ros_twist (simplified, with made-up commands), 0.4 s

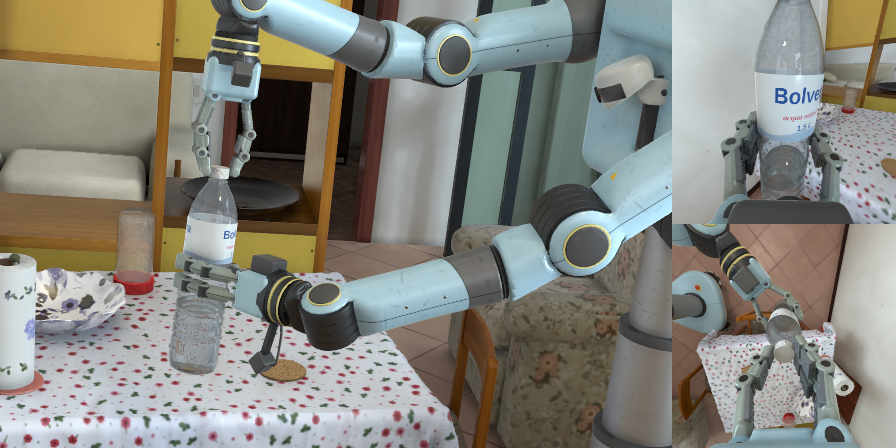R 674 -70 460, 8 11 -99, 100 -4 7, 26. L 693 -62 320, 57 -82 -3, -81 -57 -13, 58. Camera 959 1350 838, -29 -91 -29, -96 27 10

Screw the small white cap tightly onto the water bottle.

right_twist: {linear: {x: 0.001, y: -0.001, z: 0.000}, angular: {x: 0.02, y: 0.02, z: -0.15}}
right_gripper: {position: 0.000}
left_twist: {linear: {x: 0.000, y: 0.000, z: 0.000}, angular: {x: 0.00, y: 0.00, z: 0.00}}
left_gripper: {position: 0.052}
